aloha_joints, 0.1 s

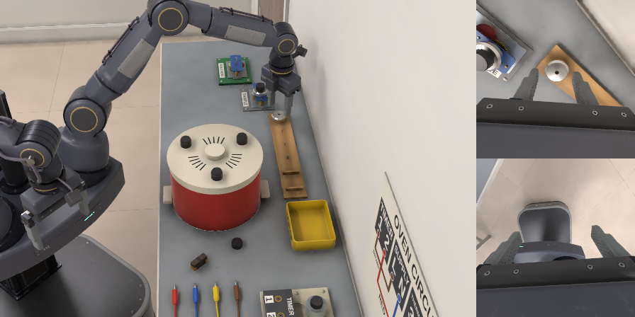R joints -21 8 10 103 -19 80 36, 357 -120 183, 0 0 -100, 0 -100 0, 110. L joints 39 28 -14 67 -6 70 32, 376 621 51, 0 0 -100, 99 -15 0, 53. Torso joints 370. Base. Camera 1182 -566 1164, -46 57 -68, 78 63 0
[0.682, 0.492, -0.250, 1.174, -0.105, 1.215, 0.553, 0.48, -0.364, 0.146, 0.168, 1.791, -0.329, 1.401, 0.621, 1.00, 0.370, 0.000, 0.000, 0.000]

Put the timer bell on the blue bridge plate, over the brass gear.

[0.682, 0.496, -0.251, 1.180, -0.105, 1.206, 0.555, 0.48, -0.364, 0.146, 0.168, 1.791, -0.329, 1.401, 0.621, 1.00, 0.370, 0.000, 0.000, 0.000]
